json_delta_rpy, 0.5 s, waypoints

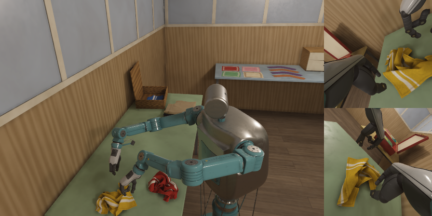R 649 -195 124, 6 -3 -100, 58 81 1, 9, tips 15 30 123, 16 64 125, 6 44 74. L 618 -16 114, 0 -1 -100, -99 -10 0, 13, tips 15 -27 124, 15 -66 125, 6 -44 75. Base. Camera 765 931 1040, -31 -85 -43, -93 36 -3

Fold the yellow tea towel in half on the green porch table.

{"right": {"position": {"x": -13.0, "y": -7.4, "z": -41.7}, "rotation": {"roll": -1.6, "pitch": -1.6, "yaw": 16.1}, "grip": 0.13, "thumb": {"thumb_x": -0.4, "thumb_y": -2.9, "thumb_z": 0.6}, "index": {"index_x": -0.8, "index_y": 2.7, "index_z": 0.5}, "middle": {"middle_x": 0.1, "middle_y": 0.0, "middle_z": 0.2}}, "left": {"position": {"x": -8.4, "y": -10.9, "z": -36.9}, "rotation": {"roll": 0.7, "pitch": 0.0, "yaw": 0.2}, "thumb": {"thumb_x": 0.1, "thumb_y": 0.2, "thumb_z": 0.0}, "index": {"index_x": -0.6, "index_y": -1.0, "index_z": -0.1}, "middle": {"middle_x": 0.0, "middle_y": 0.1, "middle_z": 0.0}}}
